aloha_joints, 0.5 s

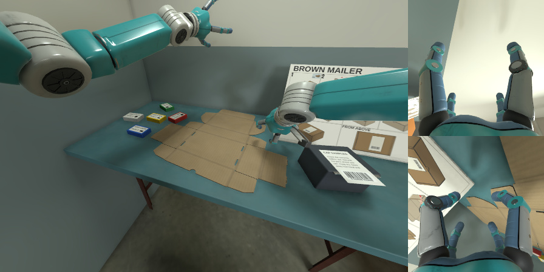R joints 70 15 -86 58 30 -51 -9, 648 -56 855, 70 3 -71, -6 100 -1, 75, tips 0 -44 123, 44 0 123, 0 44 123, -44 0 123. L joints 55 27 -23 63 3 -12 -72, 782 229 1174, 96 -24 11, 19 92 34, 126, tips 0 73 123, 73 0 123, 0 -73 123, -73 0 123. Torso joints 505. Base. Head 21 35. Camera 159 31 1116, 77 29 -57, 35 -94 0
[0.956, 0.479, -0.399, 1.103, 0.059, -0.216, -1.250, 1.00, 0.000, 0.073, 0.123, 0.073, 0.000, 0.123, 0.000, -0.073, 0.123, -0.073, 0.000, 0.123, 1.217, 0.267, -1.499, 1.008, 0.526, -0.883, -0.160, 0.59, 0.000, -0.044, 0.123, 0.044, 0.000, 0.123, 0.000, 0.044, 0.123, -0.044, 0.000, 0.123, 0.505, 0.000, 0.000, 0.000, 0.361, 0.603]

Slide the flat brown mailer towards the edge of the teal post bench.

[0.980, 0.696, -0.683, 1.026, 0.926, -0.721, -1.490, 1.00, 0.000, 0.073, 0.123, 0.073, 0.000, 0.123, 0.000, -0.073, 0.123, -0.073, 0.000, 0.123, 1.215, 0.266, -1.499, 1.004, 0.526, -0.880, -0.161, 0.59, 0.000, -0.045, 0.123, 0.044, 0.000, 0.123, 0.000, 0.044, 0.123, -0.044, 0.000, 0.123, 0.505, 0.000, 0.000, -0.001, 0.360, 0.604]
